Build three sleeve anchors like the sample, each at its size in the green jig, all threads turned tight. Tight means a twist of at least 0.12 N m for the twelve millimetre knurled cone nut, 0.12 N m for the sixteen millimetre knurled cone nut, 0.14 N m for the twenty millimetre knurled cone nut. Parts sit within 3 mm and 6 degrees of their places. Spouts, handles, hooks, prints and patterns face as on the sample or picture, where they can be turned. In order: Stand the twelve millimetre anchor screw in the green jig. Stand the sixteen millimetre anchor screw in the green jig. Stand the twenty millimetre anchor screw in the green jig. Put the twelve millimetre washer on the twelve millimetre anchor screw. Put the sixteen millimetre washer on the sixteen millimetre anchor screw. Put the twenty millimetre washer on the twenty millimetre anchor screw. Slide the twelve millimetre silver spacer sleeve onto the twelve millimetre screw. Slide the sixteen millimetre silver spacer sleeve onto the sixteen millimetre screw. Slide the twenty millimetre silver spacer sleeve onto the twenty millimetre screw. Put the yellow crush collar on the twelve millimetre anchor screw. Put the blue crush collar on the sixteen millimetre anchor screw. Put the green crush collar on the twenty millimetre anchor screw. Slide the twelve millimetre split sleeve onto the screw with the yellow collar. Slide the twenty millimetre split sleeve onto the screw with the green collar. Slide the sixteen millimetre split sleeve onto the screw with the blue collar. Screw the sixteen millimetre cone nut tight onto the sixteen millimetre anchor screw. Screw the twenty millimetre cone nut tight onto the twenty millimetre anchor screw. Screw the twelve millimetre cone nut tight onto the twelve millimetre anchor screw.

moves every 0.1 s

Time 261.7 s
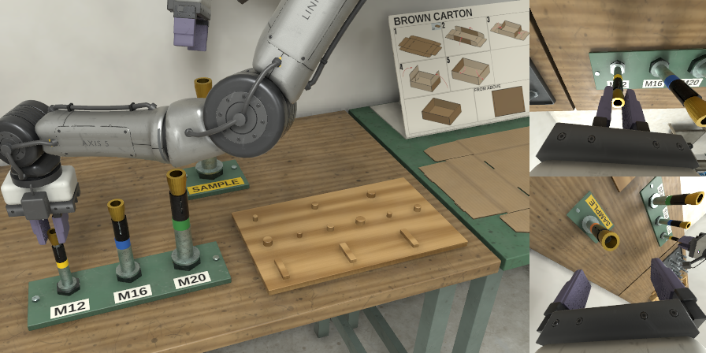C533 R463595515492591459490459410094e543571558 L418637420500600500600500502018e497575405

L500500500500553500500
L500500500500552500500
L500500500500552500500
L500500500500552500500
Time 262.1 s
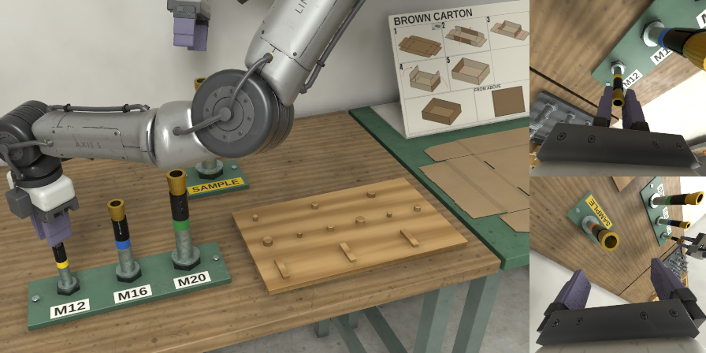C533 R463595515492591459490459410094e543571558 L418637420500600500572500431018e494572399

L500500500500552500500
L500500500500552500500
L500500500500552500500
L500500500500552500500
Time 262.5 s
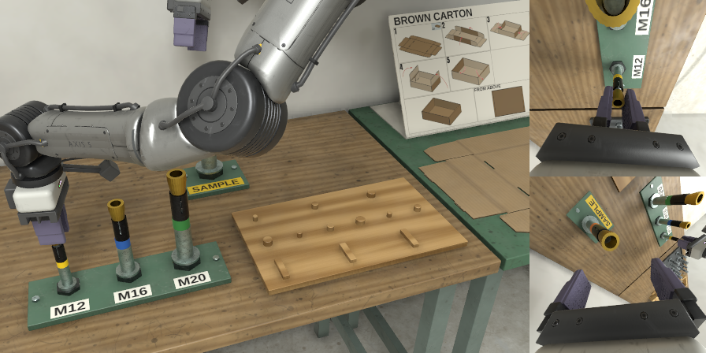C533 R463595515492591459490459410094e543571558 L418637420500600500513500401018e492569393

L500500500500553500500
L500500500500553500500
L500500500500552500500
L500500500500552500500
